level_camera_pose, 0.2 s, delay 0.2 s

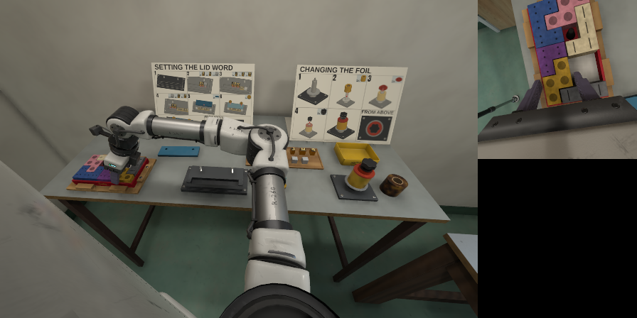R -391 461 413, -46 89 3, 7 0 100, 63. Base. Camera 509, 0 70 72, 100 0 0
R402615353454589503507500600063 B500500500

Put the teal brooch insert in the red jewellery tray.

R404606353454589504509500600062
